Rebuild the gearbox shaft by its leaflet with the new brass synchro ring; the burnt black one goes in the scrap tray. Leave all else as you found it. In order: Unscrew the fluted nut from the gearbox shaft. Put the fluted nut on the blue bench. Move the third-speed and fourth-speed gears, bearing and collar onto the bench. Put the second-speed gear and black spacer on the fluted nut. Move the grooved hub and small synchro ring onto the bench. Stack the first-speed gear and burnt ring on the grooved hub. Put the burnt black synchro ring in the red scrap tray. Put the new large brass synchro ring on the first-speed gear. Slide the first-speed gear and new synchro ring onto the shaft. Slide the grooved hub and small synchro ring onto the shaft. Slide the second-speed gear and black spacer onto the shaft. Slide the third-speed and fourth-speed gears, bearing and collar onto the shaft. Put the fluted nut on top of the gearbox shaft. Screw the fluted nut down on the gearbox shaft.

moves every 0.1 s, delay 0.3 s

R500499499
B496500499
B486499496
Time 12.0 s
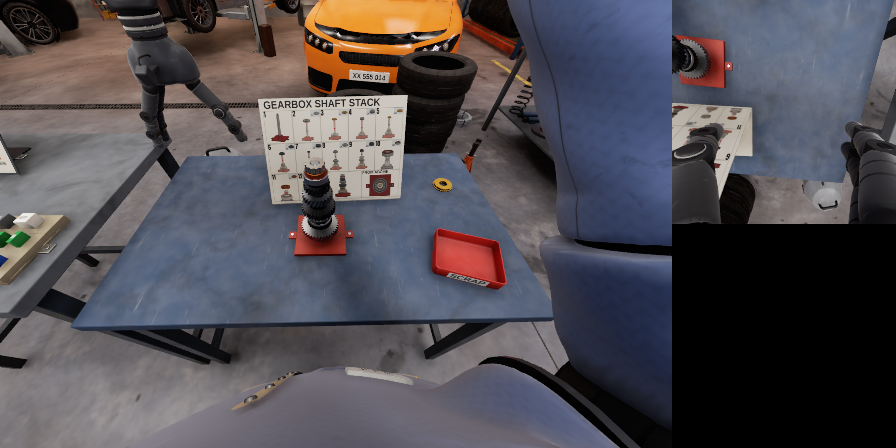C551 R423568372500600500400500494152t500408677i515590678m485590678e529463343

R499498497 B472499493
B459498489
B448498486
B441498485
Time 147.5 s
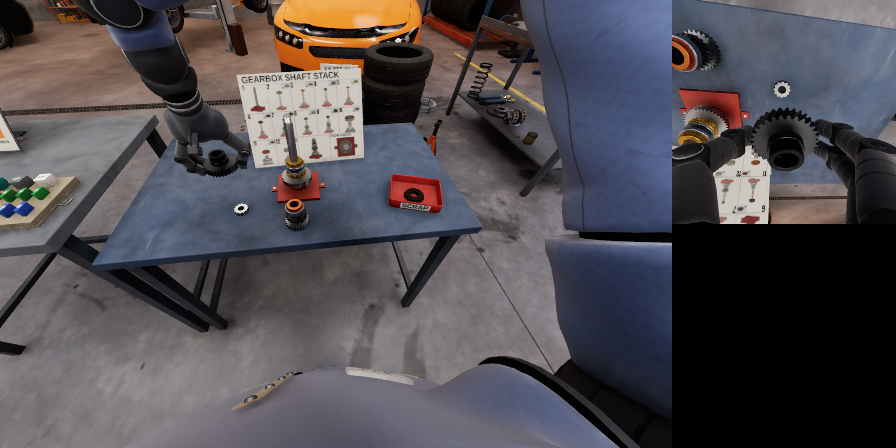C551 R429582371488594531402493484075t500451676i515548678m485548678e542463346

R535469522e537491494
R540480525e539497498
R542491527e540503501
R542496528e539505502
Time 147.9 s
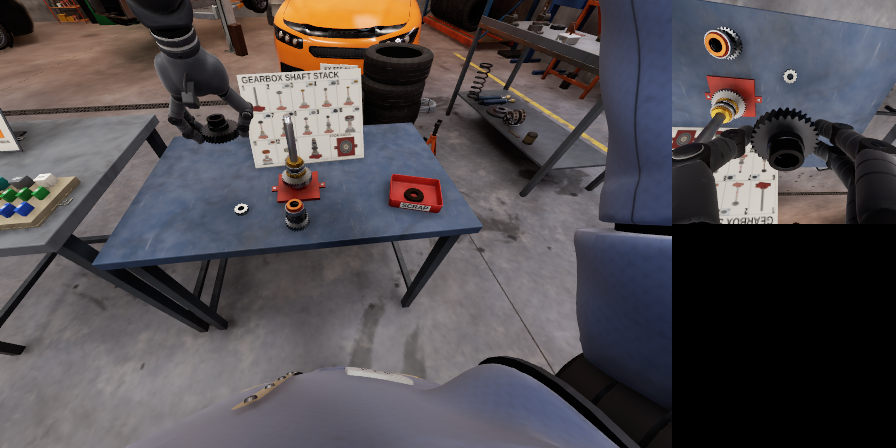C551 R438563378488594531402493484075t500451676i515548678m485548678e556456341

R542499527e538507503
R540500525e535508502
R533500520e528507501
R524499514e520506501
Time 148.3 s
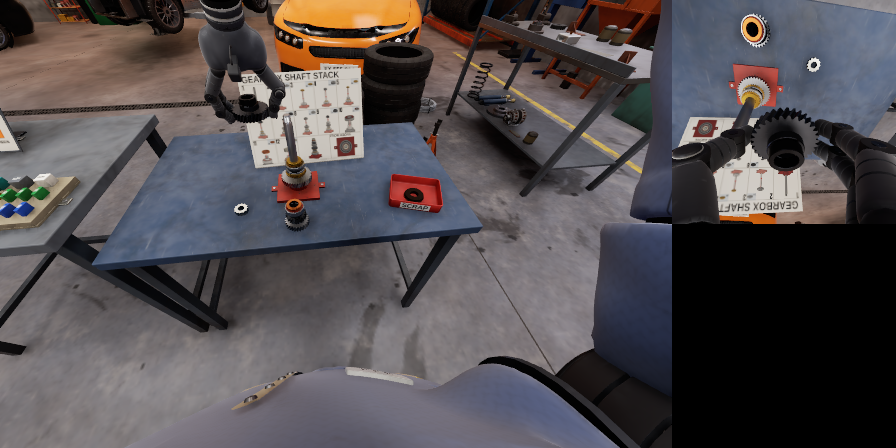C551 R456561389488594531402493484075t500451676i515548678m485548678e573458342

R512497507e511503501
R504497502e504502501
R500497499e500501501
Re500501501
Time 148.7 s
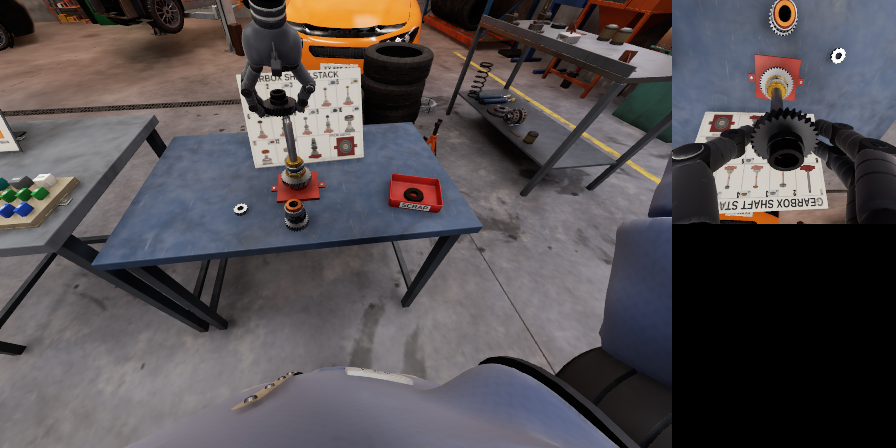C551 R468562398488594531402493484075t500451676i515548678m485548678e582460342

hold
hold
R498502499
R498507499
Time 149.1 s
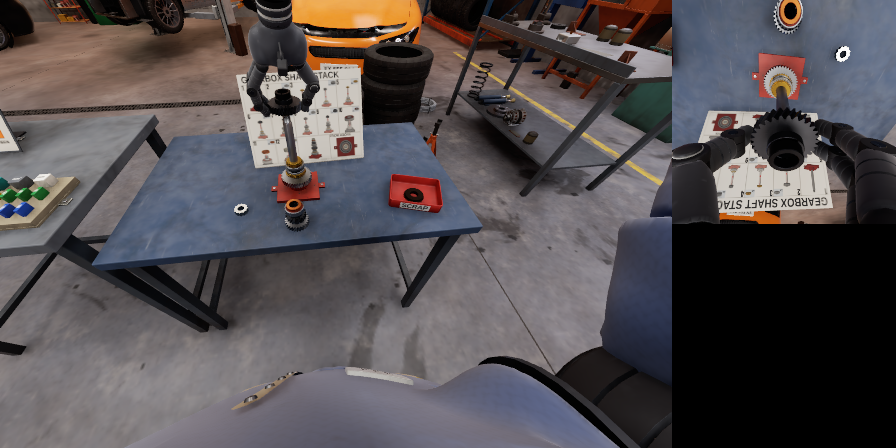C551 R469562398488594531402493484075t500451676i515548678m485548678e582460342

R498511499
R499511498
R499511498e500506505
R500511498e500506505
R499511498e500507506
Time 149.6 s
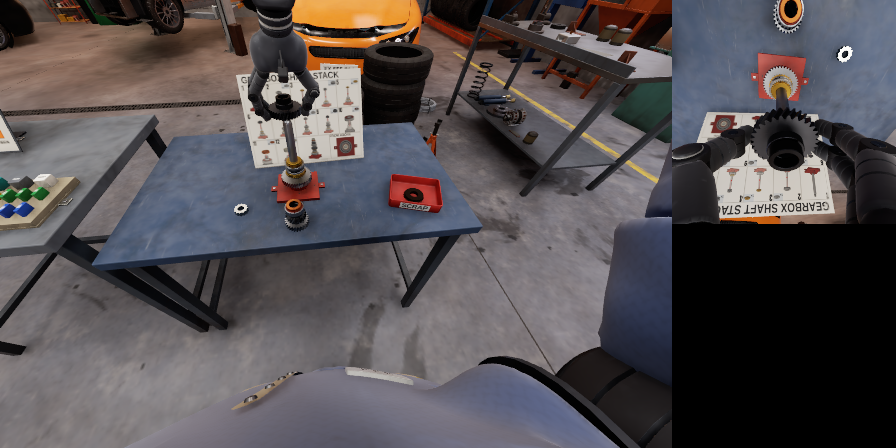C551 R469566398488594531402493484075t500451676i515548678m485548678e581462344

R499513498e500509507
R499518499e499512509
R499524499e499515512
R500531499e498518514
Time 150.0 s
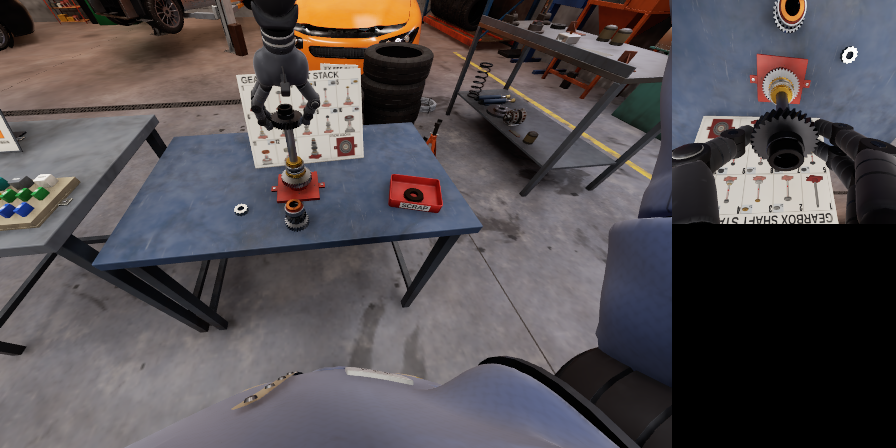C551 R469573398488594531402493484075t500451676i515548678m485548678e581465346

R499535499e497520515
R499534498e497520515
R499531498e498519514
R500523498e498515510
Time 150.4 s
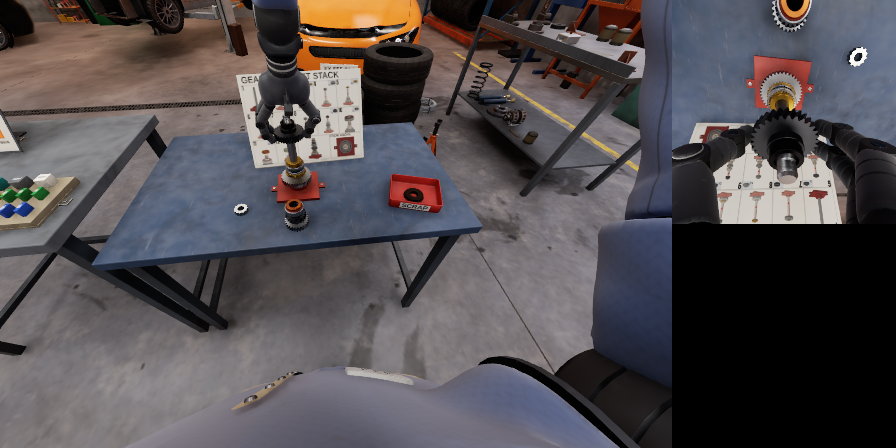C551 R469585398489594531401493484075t500451676i515548678m485548678e579471351

R499515498e499511507
R499507498e500507505
R499506499t500521497i500484498m500484498e500506504
R499503499t500507500i500494500m500495500
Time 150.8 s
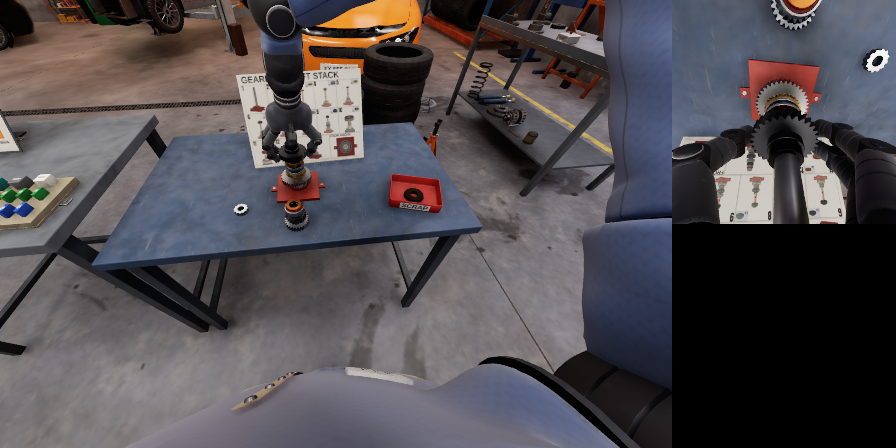C551 R469598398489594531401493484075t500451676i515547678m485548678e578477355

R499500499t500499500i500501500m500501500
Rt500498500i500502500m500502500
Rt500497500i500503500m500503500
Rt500497500i500504500m500504500
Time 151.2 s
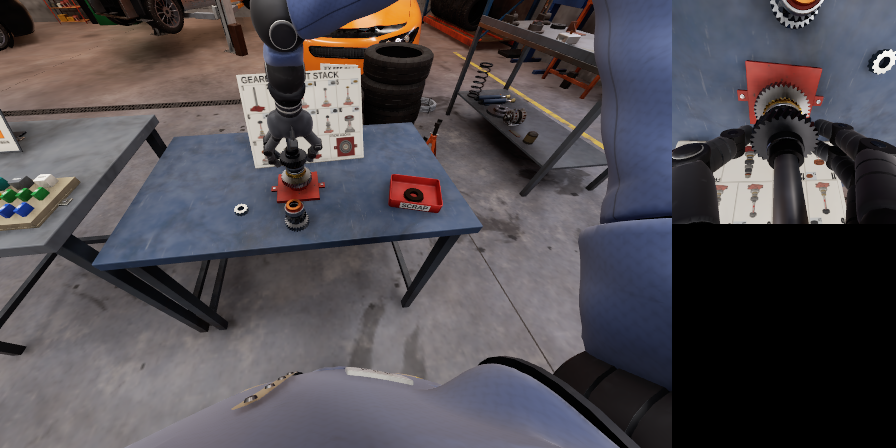C551 R469600398488594531402493484076t500450677i515548678m485549678e577478356

R500499499t500495500i500505500m500505500
Rt500497500
hold
hold
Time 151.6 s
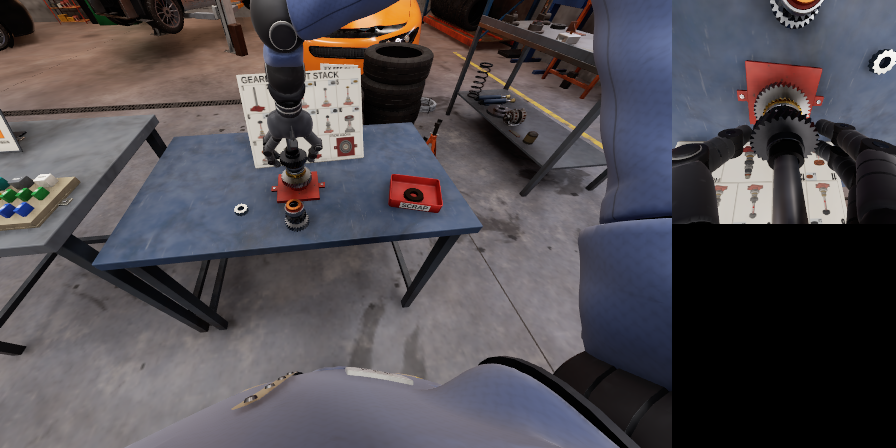C551 R469601398488594531402493484084t500446677i515552678m485552678e578478356

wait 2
R500494495t500496500i500504500m500504500
R500488490
R501481484m500503500
R502476478
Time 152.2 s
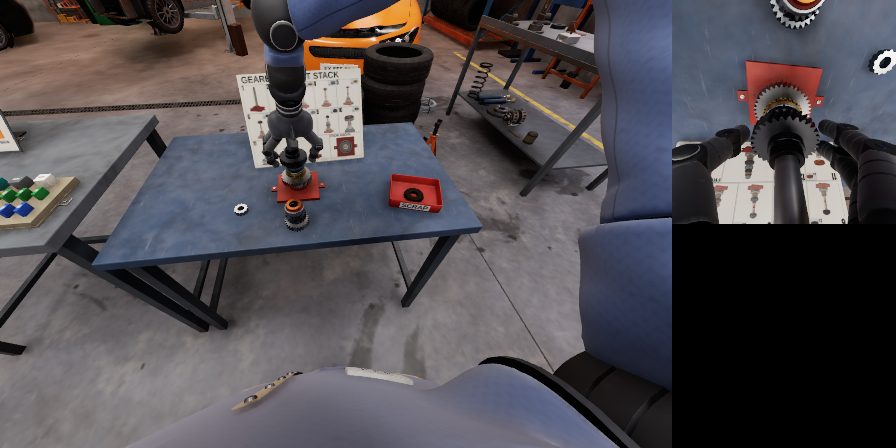C551 R469600398488594531402493484090t500443677i515555678m485556678e578478356

R504469471e510480484
R505466465498500499500t500505500i500496500m500496500e510477482
R504474463496499498500t500506500e507482486
R502488463493499497500i500495500m500495500e502492493
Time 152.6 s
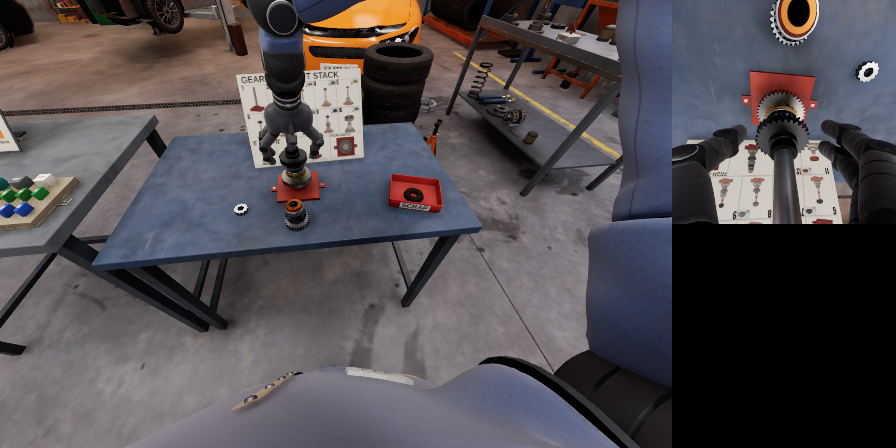C551 R470591389488594531402493484096t500440677i515558678m485558678e581471351

R501507464489499496500i500496500m500496500e497503503
R500522465486500495500t500502500i500498500m500498500e492512511
R499533467484500495500t500508500i500494500m500494500e488520518
R498537469484499495500t500502500i500498500m500498500e487525521
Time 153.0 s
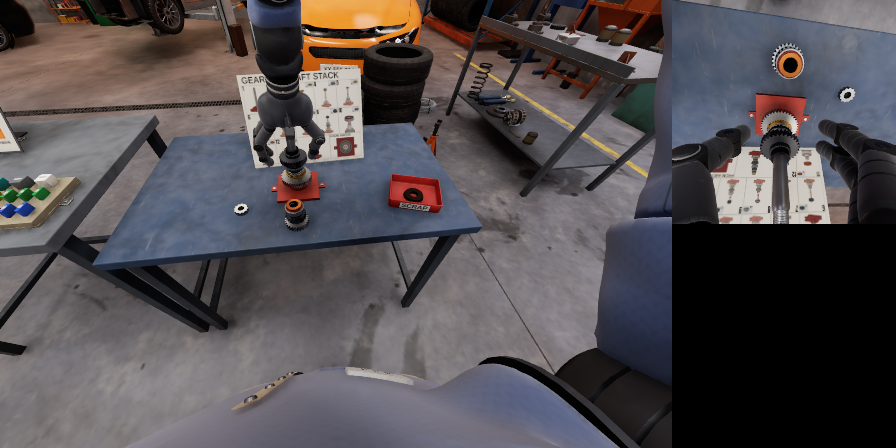C551 R472585374491597523402494483085t500446677i515553678m485554678e582466348

R499533477488499496500t500499500i500500499e489524519
R499526485492500498500i500502500m500501500e492520514
R499514492496500499500e497513509
R499505496m500501500e499507504
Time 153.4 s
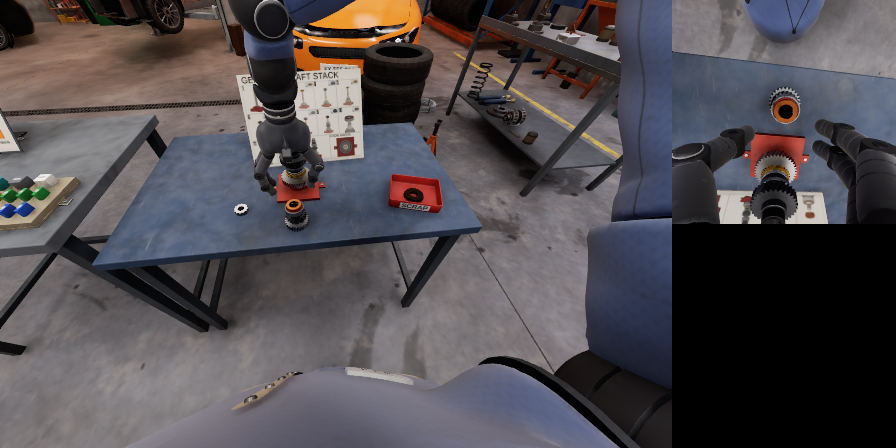C551 R472600361497600503401498483079t500449677i515550678m485550678e577475354

hold
hold
hold
hold
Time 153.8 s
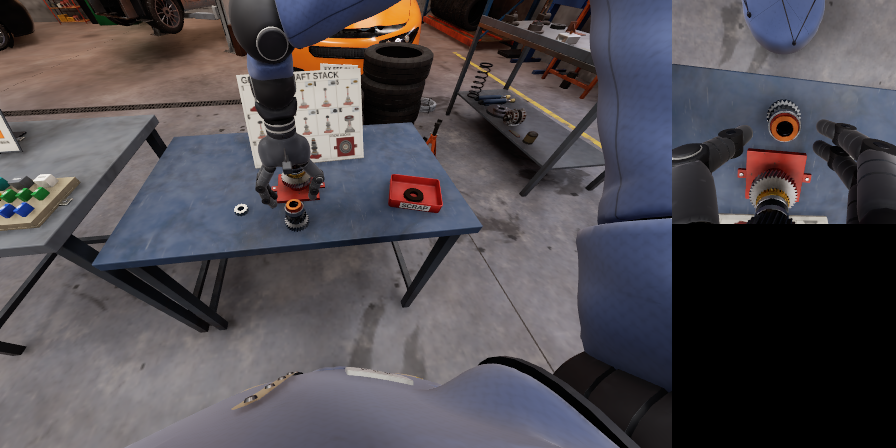C551 R472604359498600500401498484082t500447677i515552678m485551678e576477356

R499506499
R499515499
R499530499
R499540500t500502500i500497500m500498500e492525516
R499539499t500504500m500497500e492524515
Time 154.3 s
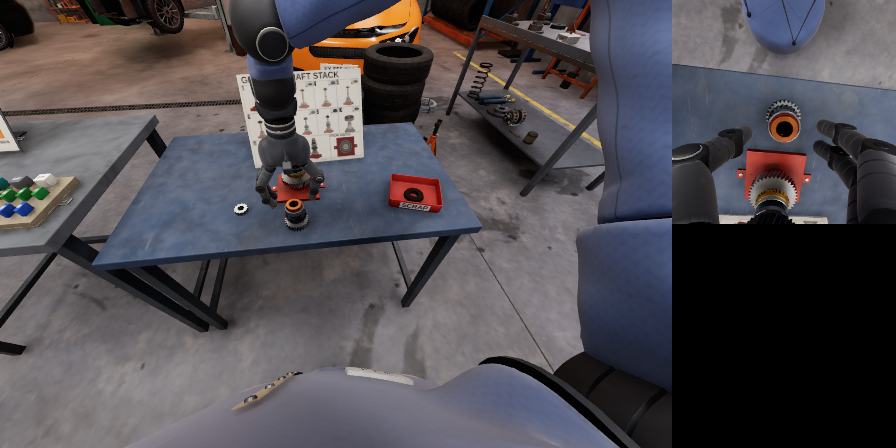C551 R472606360498600500401498484082t500447677i515552678m485551678e575479358

R499530499t500502500m500498500e494520511
R499520498t500504500i500497500m500497500
R499512499t500499500i500499500m500500499
R499505499t500499500m500501500
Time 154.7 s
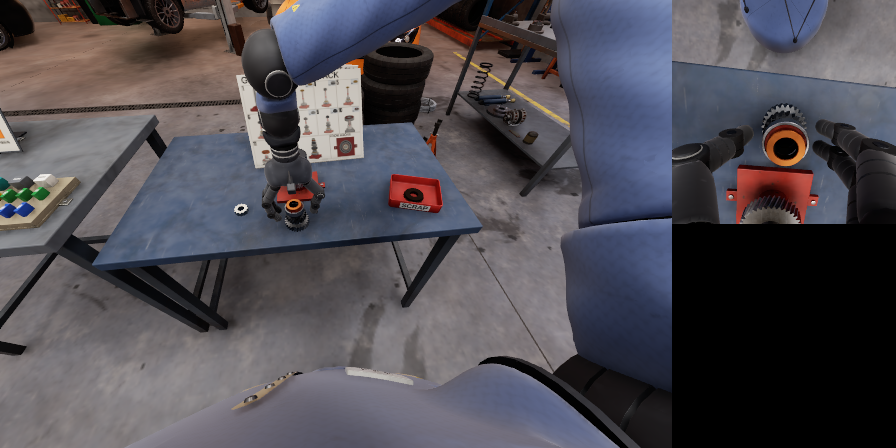C551 R472621359498600499401498484077t500450677i515550678m485549678e571489363

Rm500501500
hold
Rt500504500i500496500m500496500
Rt500512500i500488500m500488500
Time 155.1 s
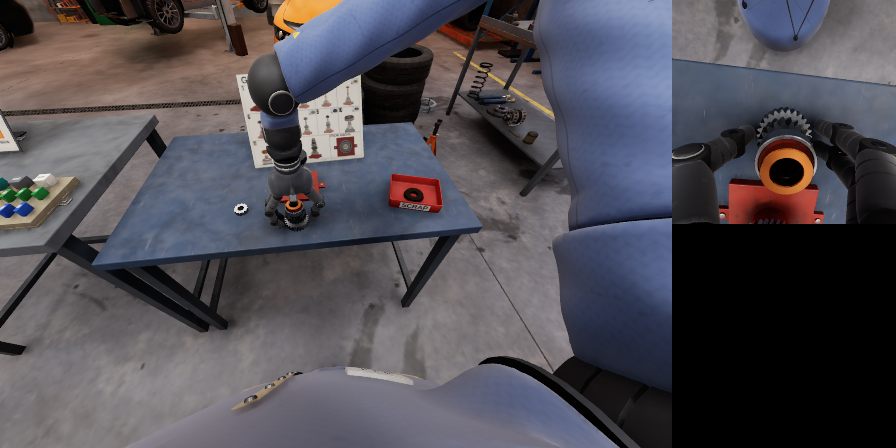C551 R472626359498600500401498484076t500450677i515548678m485549678e571491365

Rt500512500i500488500m500488500
Rt500503500i500494500m500494500
Rt500509498i500495499m500496499
Rt500519495i500487497m500488497
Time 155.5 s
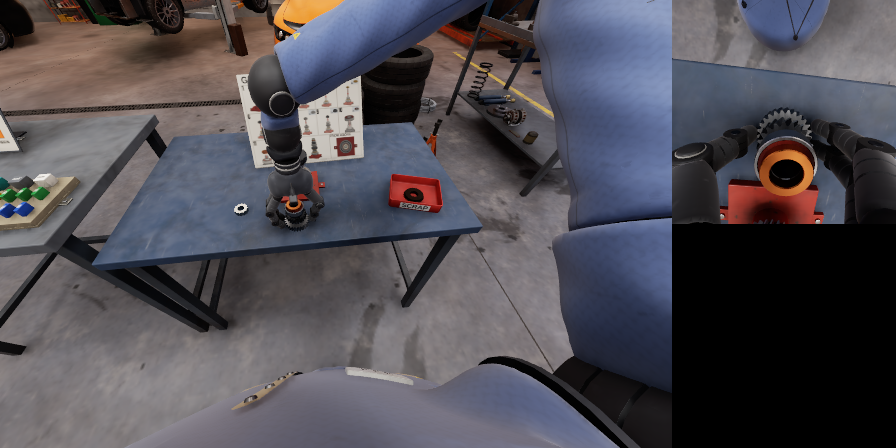C551 R472626359498600500401498484064t500455677i515542679m485542678e571491365

Rt500527493i500481495m500482496
hold
R499498499t500528493i500479495m500480496
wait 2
R499493499
R499486499
R499473499
R499460499e509477487
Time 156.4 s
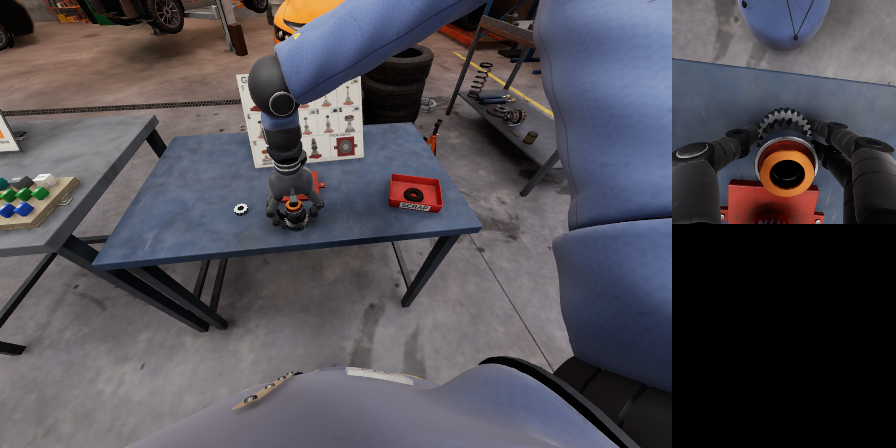C551 R472626359498600500401498483062t500457676i515541678m485541678e571491364

R499446499e511471483
R499441499e511468480
R499440500e510468479
R499441500e509470478
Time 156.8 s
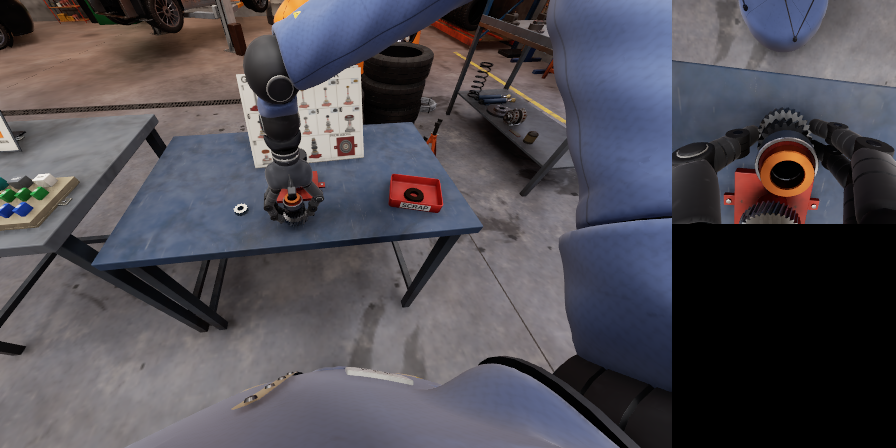C551 R472615359498600500401498484062t500457676i515541678m485541678e574483359

R499441501e508471478
R499441502e507473478
R498442506e505474478
R498444512e501475479
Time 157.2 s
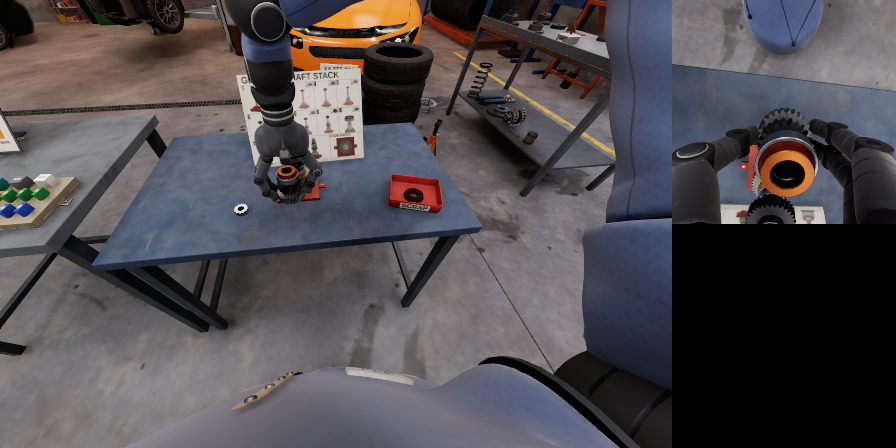C551 R472592360498600500401498484062t500457676i515541678m485541678e579470350

R497449523e496478482
R496456532e491483487
R495467542e486490493
R495478549e481495499
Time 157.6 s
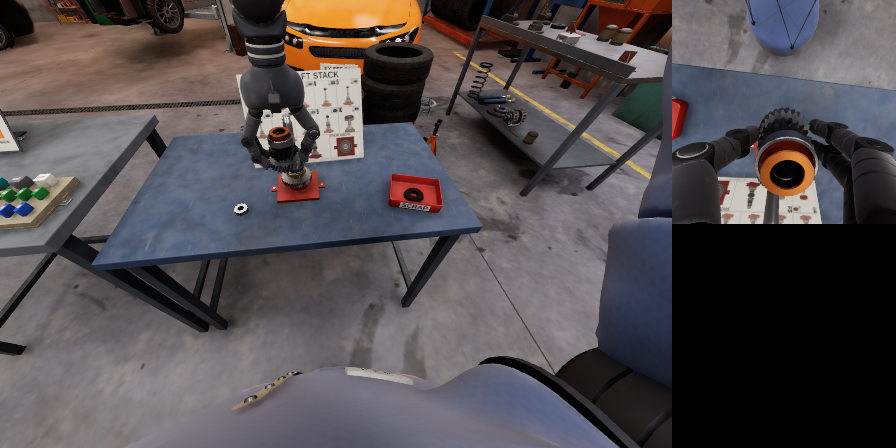C551 R472569364498600500401498483062t500457676i515541678m485541678e580459342

R495489551e478501504
R495496550e477505507
R495499541e479506508
R496499530e484505506
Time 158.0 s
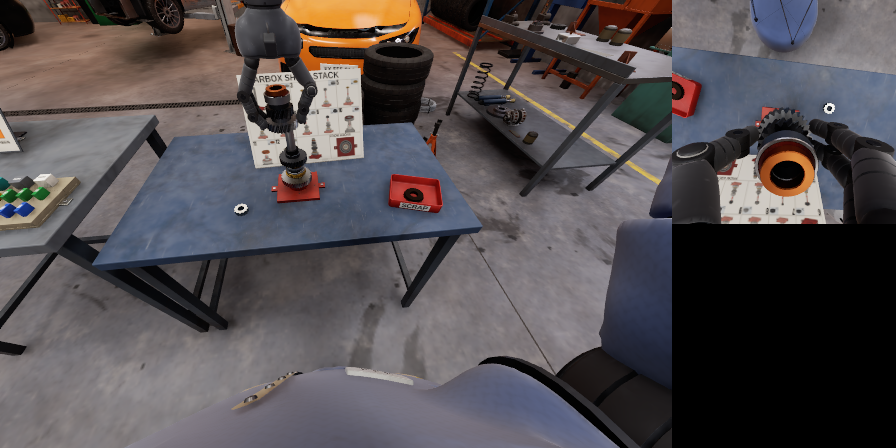C551 R470558382498600499401497483062t500457676i515541678m485541678e573457341

R498498515e490503504
R499497505e496502502
Re498500501
hold
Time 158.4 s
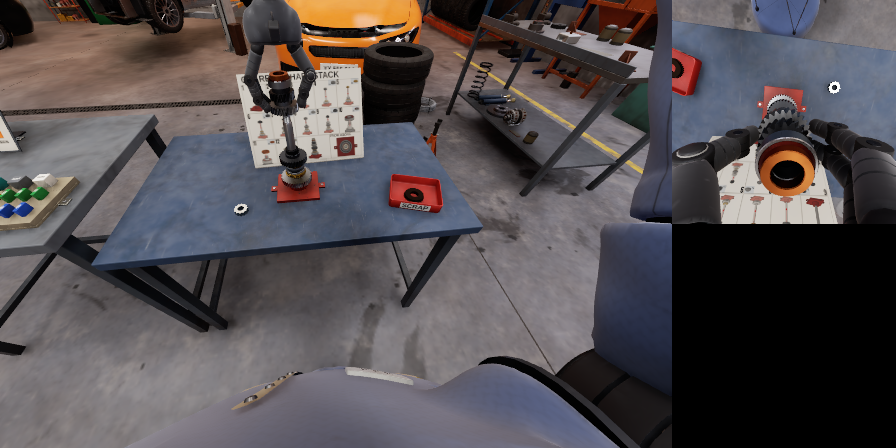C551 R469559398498600499401498484062t500457676i515541678m485541678e566458343

hold
hold
hold
R499501498
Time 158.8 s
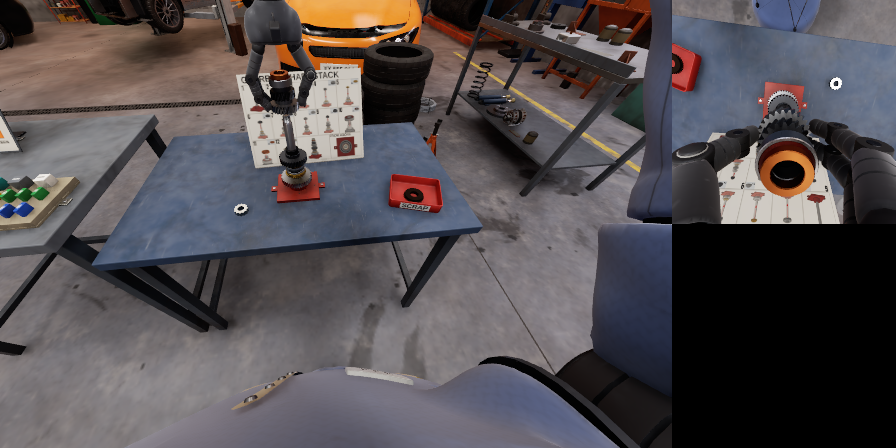C551 R469559399498600500401498484062t500457676i515541678m485541678e566458343

R499507498
R499511499
R499511499
R499511498e500508507
R499511498e499508506
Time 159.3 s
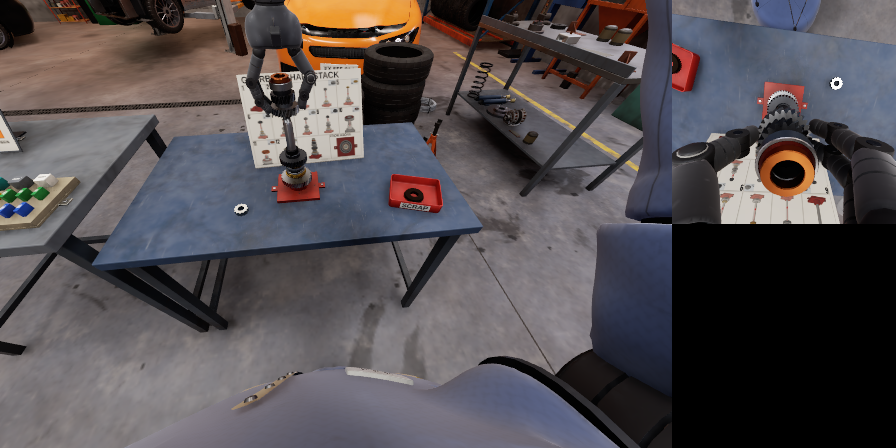C551 R469563399498600500401498484062t500457676i515541678m485541678e567461345

R499512499e499508507
R499512499e500509507
R499512499e500509507
R499512498e500510508
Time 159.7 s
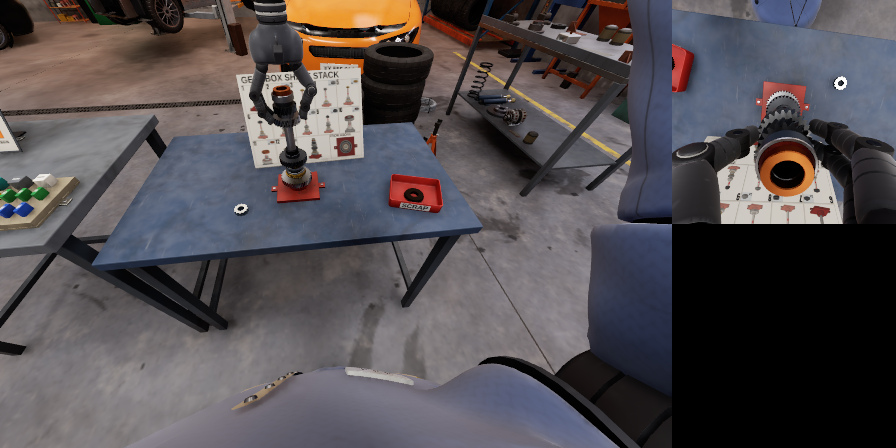C551 R469569399498600500401498484062t500457676i515541678m485541678e567464347

R499517498e500512510
R499522499e500514511
R499521499e500514510
R499514499e500511508
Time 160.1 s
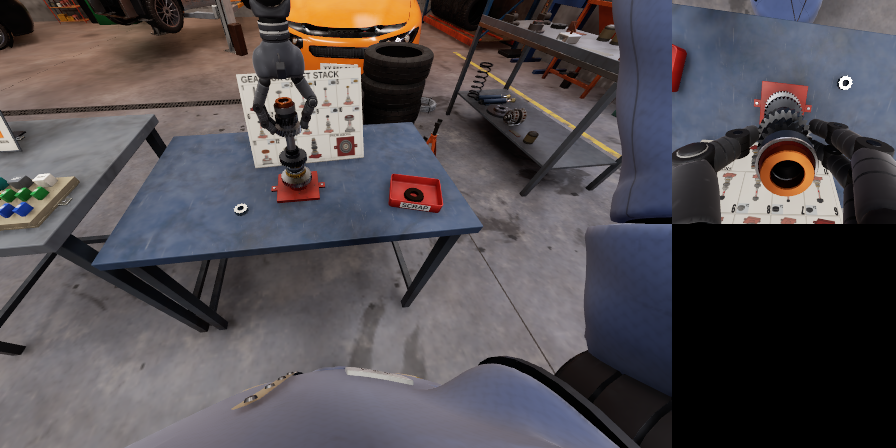C551 R469576399498600500401498484062t500457676i515541678m485541678e568468350

R499508498e500508505
R499508498t500521495i500484497m500485497e499506504
Rt500507499i500495499m500495499
Rt500499500i500501500m500501500
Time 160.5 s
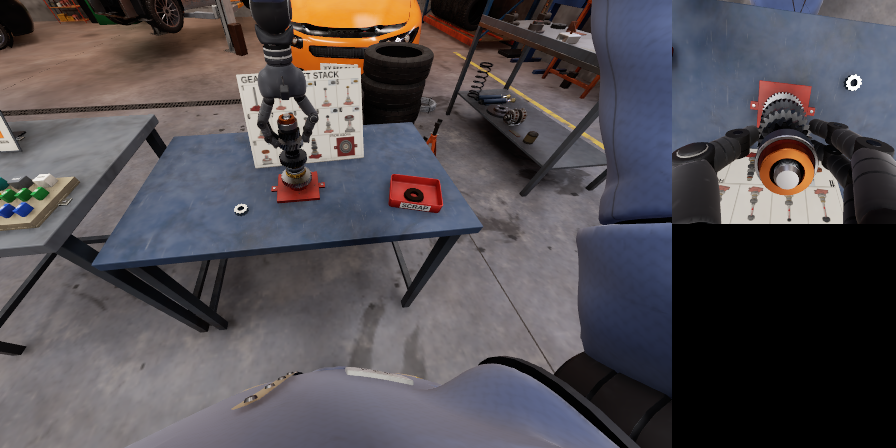C551 R469586399498600500401498484062t500457676i515541678m485541678e568472353

R499500499t500498500i500502500m500502500
Rt500497500i500503500m500503500
Rt500497500i500504500m500504500
Rt500495500i500506500m500505500
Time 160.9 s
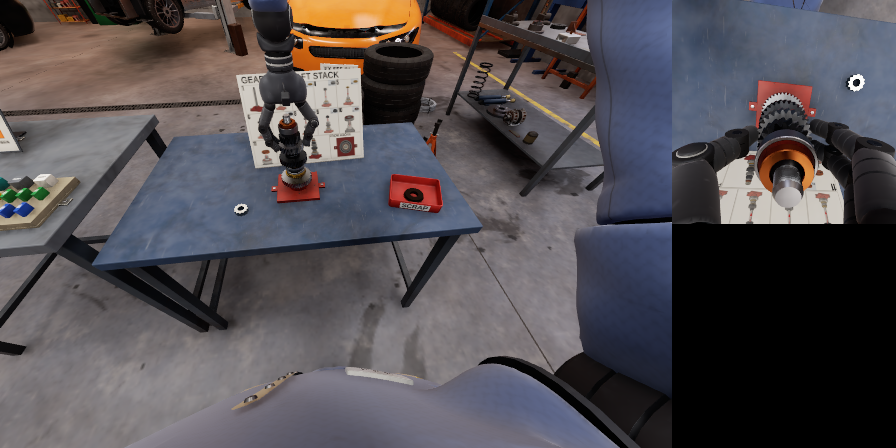C551 R469588399498600500401498484067t500454676i515544678m485543678e568472354

Ri500504500
Rt500498500
hold
hold
hold
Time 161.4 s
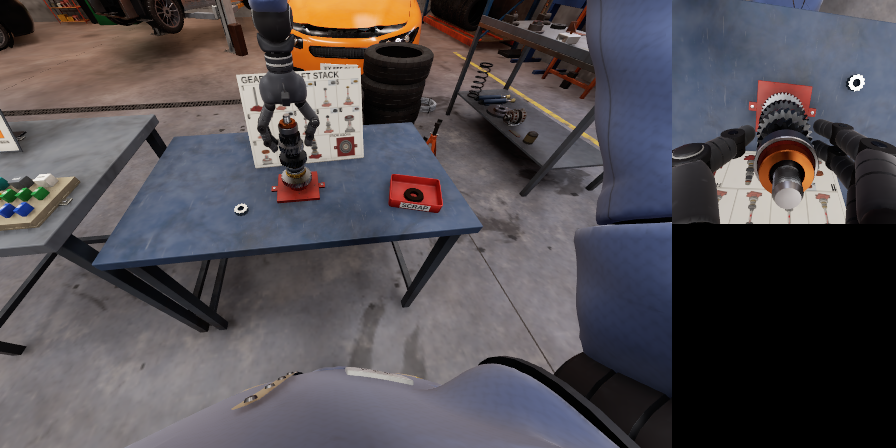C551 R469588399498600500401498484077t500450676i515549678m485548678e568472354

R500494495t500497500i500503500m500503500
R501488489
R502479482t500498500
R502472476
R502467470e510482485
R500467466t500504500i500496500m500496500e508481484
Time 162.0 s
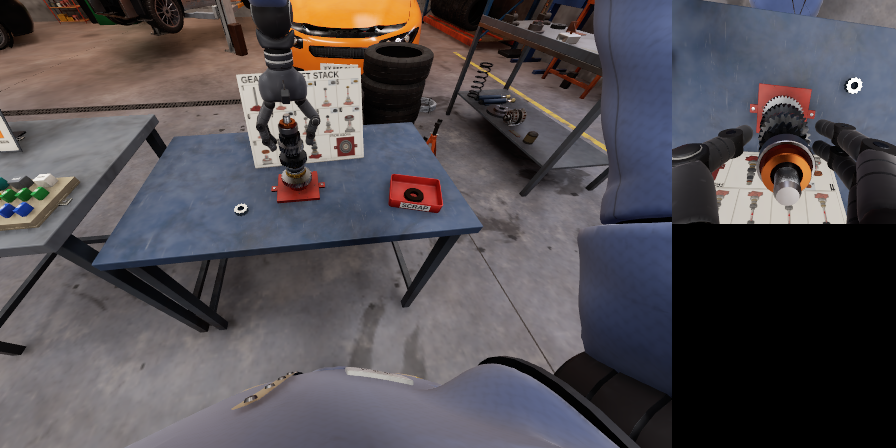C551 R469583395498600500401498484081t500447676i515551678m485551678e570470352

R492476469t500512500i500488500m500488500e500487490
R482490474t500512500i500488500m500488500e490496498
R470509481t500512500i500488500m500488500e477506507
R462522486499500500500t500503500i500498500m500498500e468513513
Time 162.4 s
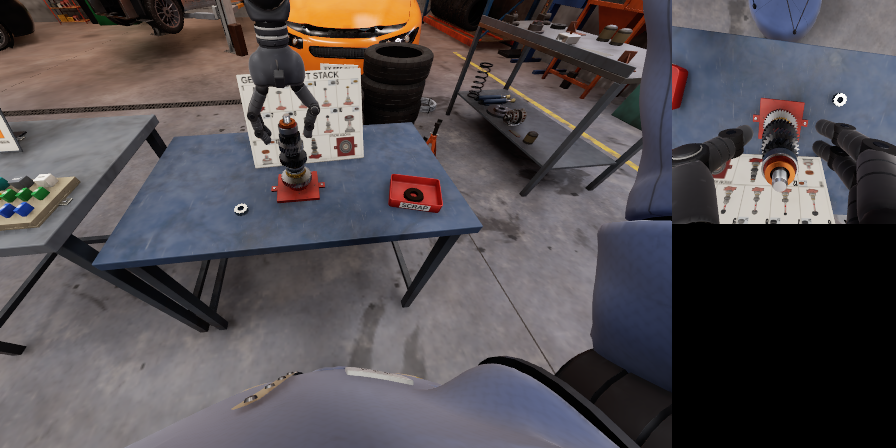C551 R469571383497600501401498484073t500452677i515547678m485547678e573462346

R457530489t500511498i500491499m500492499e463518517
R456532491t500502500i500498500m500499500e461521517
R456533491500500501500t500510498i500492499m500492499e460523516
R456534491t500498501i500500501m500499501e460524515
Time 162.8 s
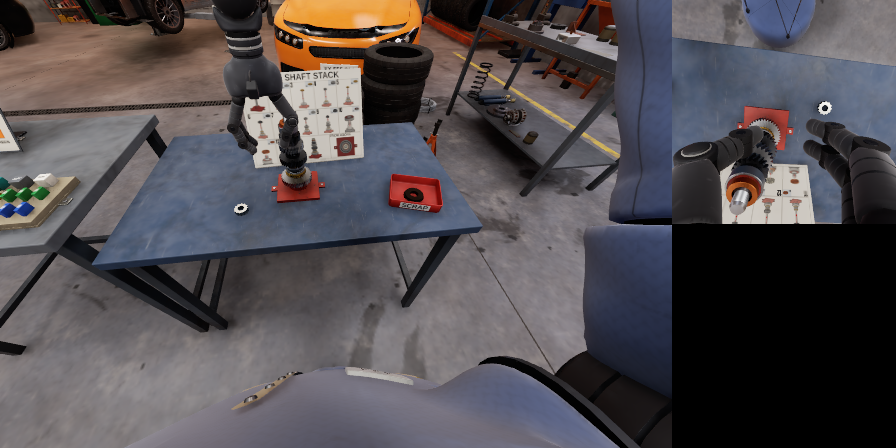C551 R455579376498600500401498484052t500463676i515537678m485537678e561466350

R459537492t500498501e462526514
R464542492i500502500e465530514
R472546495m500501500e472532515
R480548496e479532515
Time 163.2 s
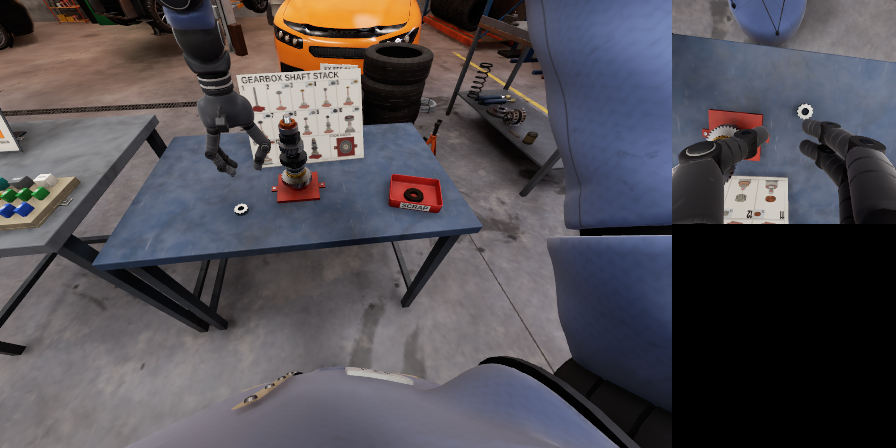C551 R437594373498600499401498484045t500466676i515533678m485533678e543475355

R489542497e487528513
R495532498e494522510
R499517499e499513507
R500506499e502506504
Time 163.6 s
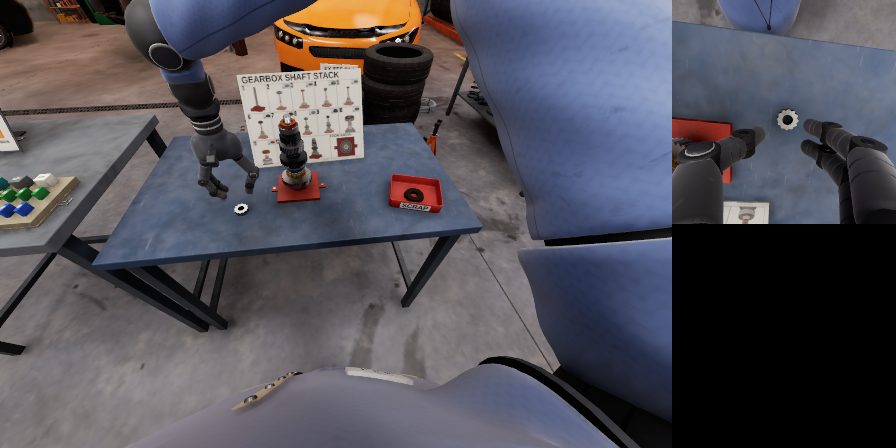C551 R428613371498600499401498484047t500465677i515534678m485534678e532487360

Re502502502
R500499500
hold
hold
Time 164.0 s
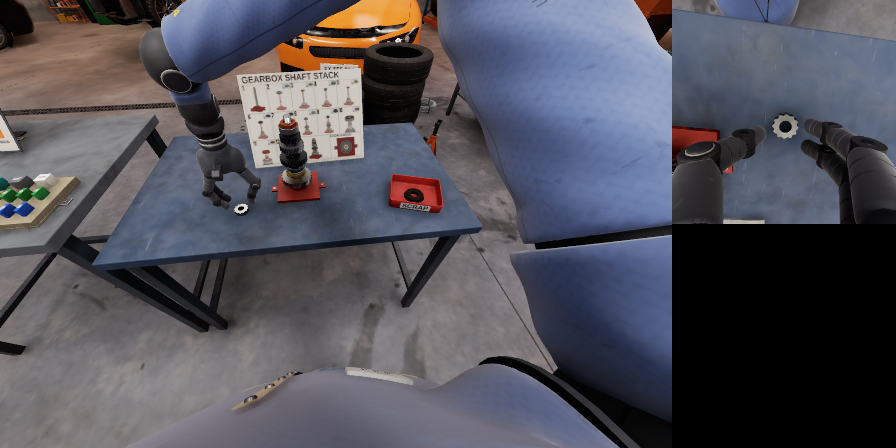C551 R428618371497600499401497484047t500465677i515534678m485534678e532490362

R499505499
R499511499t500502500i500498500m500498500
R499516499t500504499m500497499
R499517499500500501500t500502500i500498500m500498500
R499514499t500504499i500498499m500497499
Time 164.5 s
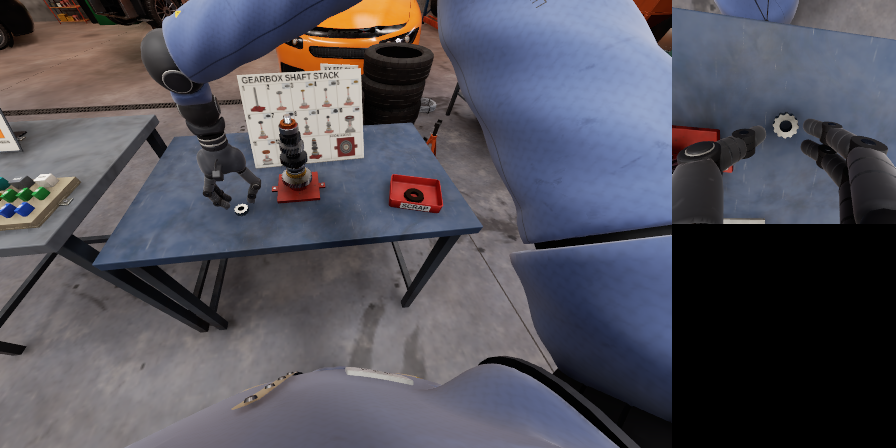C551 R428620372497600500401497484047t500465677i515534678m485534678e531492363

R500509499t500499500i500499500m500499500
R500504499
Rt500498501
Rt500507501i500493501m500493501
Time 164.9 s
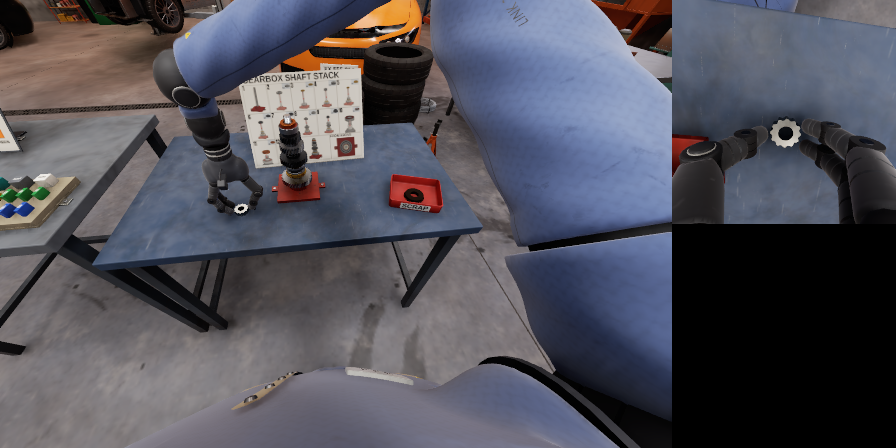C551 R427627371496600499401496484040t500469676i515532677m485531678e531496364

R500502499t500510501i500489500m500489500
Rt500511500i500488500m500489500
Rt500504498i500497498m500497498
Rt500514494i500491496m500491496
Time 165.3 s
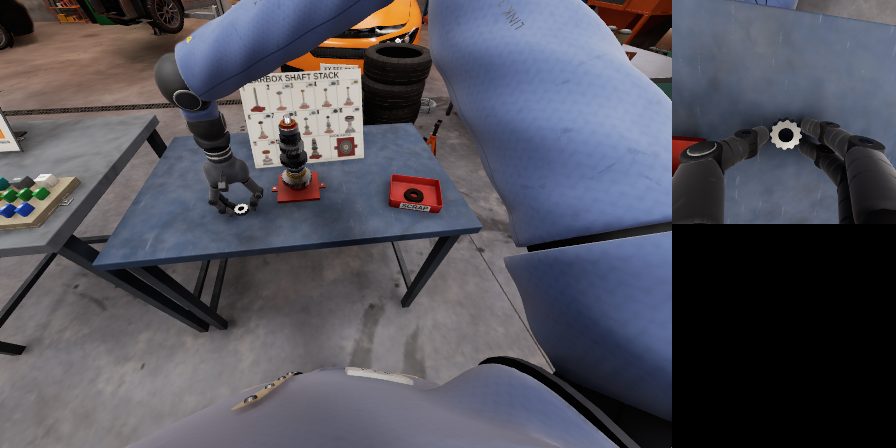C551 R428627372497600500401497484035t500471677i515529678m485528678e531496365

Rt500523490i500484493m500484493
hold
Rt500524491i500482494m500482494
hold
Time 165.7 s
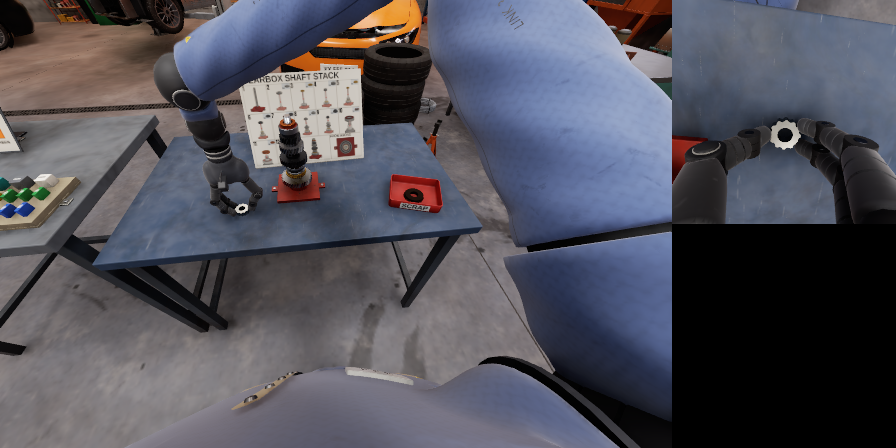C551 R428627372497600500401497484031t500473676i515526678m485525678e530496365

hold
R499497499i500482494e500498499
R499491499
R499479499
R500468499500497500500
R500461499500480500500e502472486
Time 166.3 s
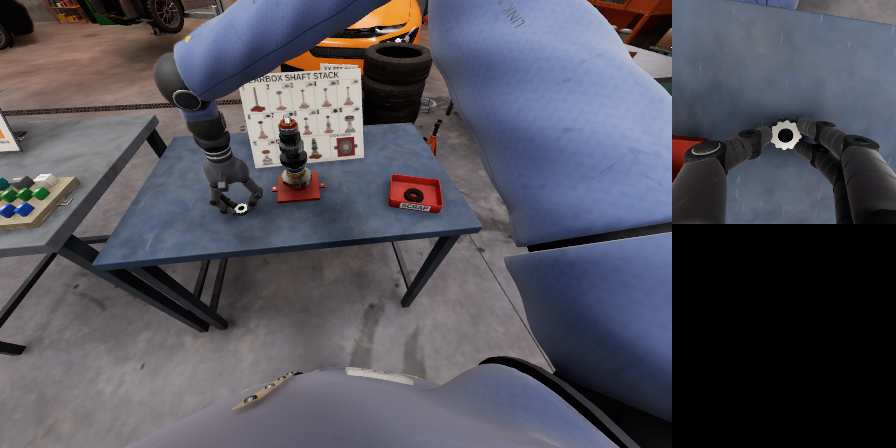C551 R428626372497600500401497484029t500474676i515526677m485525677e531495364

R499458498500462500500e499463480
R499457499500453500500e496460476
R499457500500451500500e495461474
R499457500500450500500e494461471
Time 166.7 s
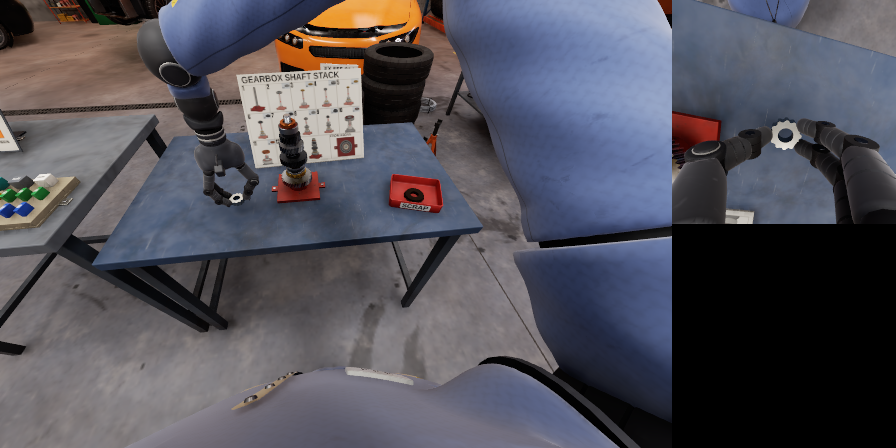C551 R428611371497600499410496457029t500474676i515526677m485525677e532483358

R499456499500449500500e492461468
R500456499500449500500e491461466
R501456501500449500500e491462464
R504456503500449500500e492463462
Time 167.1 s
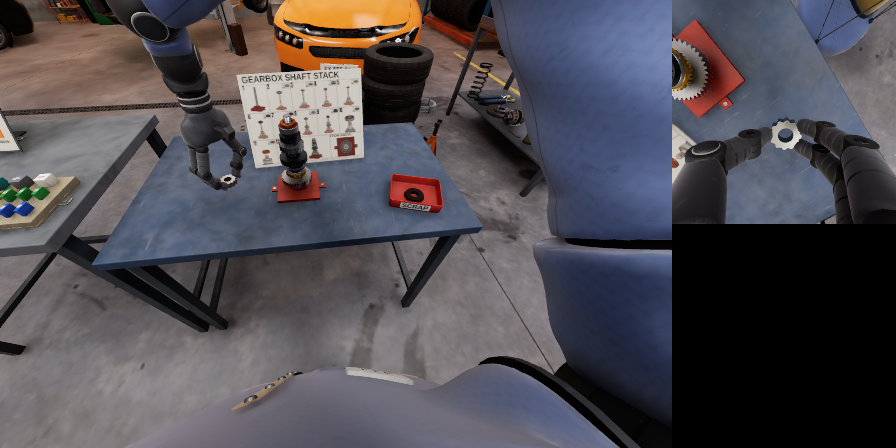C551 R428593372498600497461497408029t500474676i515526677m485525677e530465345

R508458505500450500500
R511460506500450500500
R516464510500450500500
R522468514500451500500e499474465
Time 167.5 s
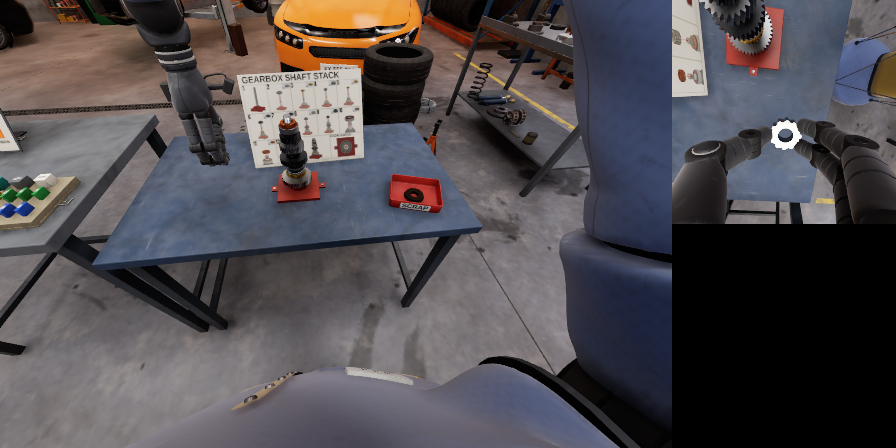C551 R430575373501600497533497406029t500474676i515526677m485525677e528449329

R527475517500451500500e501477468
R531482519500450500500e502481472
R534489521500449500500
R535495522501449500500
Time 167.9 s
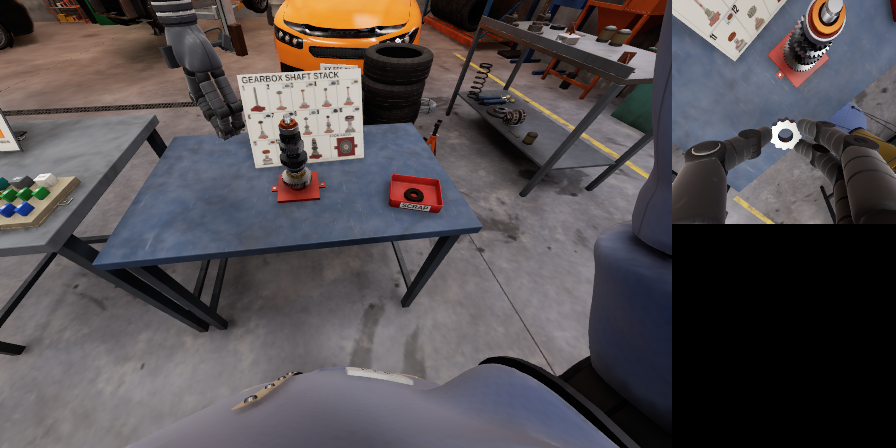C551 R438562379503600498587497452029t500474676i515526677m485525677e528438314

R535499522501450501500
R532500520500454500500
R529501518500458500500
R526501516500460500500e507499502
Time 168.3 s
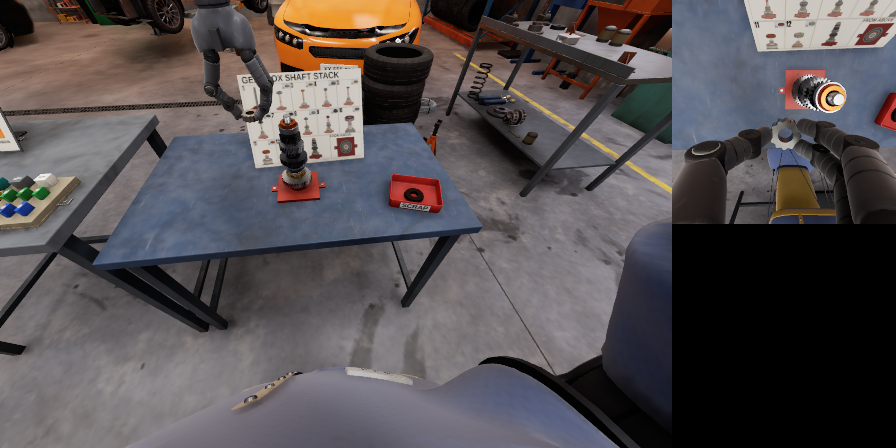C551 R453560388503600501597497523029t500474676i515526677m485525677e529432305

R522500513501459500500e515502509
R519500511501458500500e517503512
R512500507500467500500e513503511
R506499504500483500500e509503510
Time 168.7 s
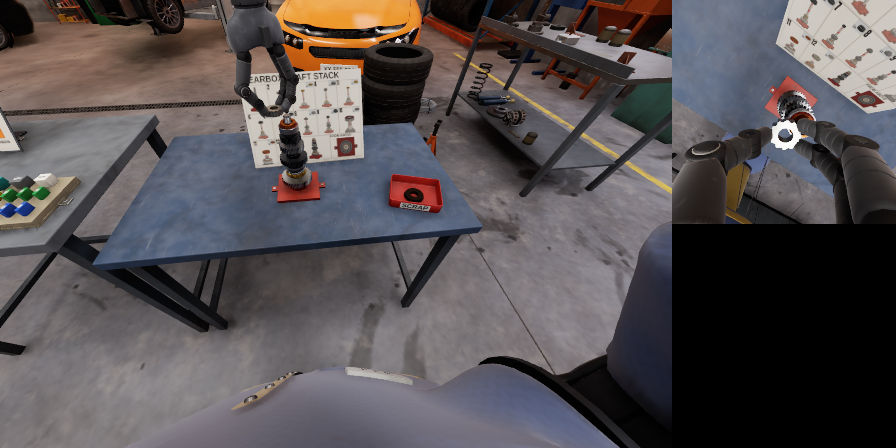C551 R465561396502600502566497575029t500474676i515526677m485525678e532431305

Re504504508
R499499499
hold
hold
